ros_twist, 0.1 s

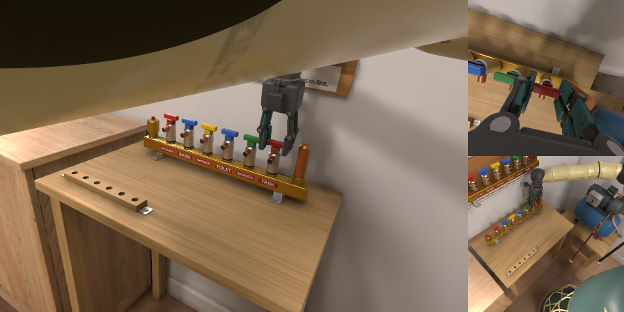R 817 -29 900, 12 4 -99, 29 -96 0, 45. Camera 283 -379 1131, 68 61 -40, 70 -71 9

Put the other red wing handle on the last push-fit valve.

twist: {linear: {x: 0.001, y: 0.000, z: -0.025}, angular: {x: 0.00, y: 0.00, z: 0.00}}
gripper: {position: 0.035}
